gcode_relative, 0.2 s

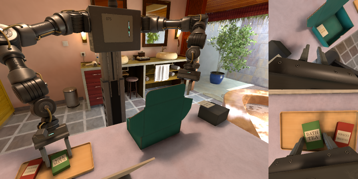R 544 -445 22, 37 6 -93, 16 -99 0, 65. L 578 191 181, 22 -38 -90, -76 -64 9, 26. Base. Camera 983 -332 455, -82 43 -39, 47 88 -1

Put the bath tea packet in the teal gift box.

T1 G91 G1 X0.1 Y0.7 Z-0.4 A0.0 B0.0 C0.0 S62.1
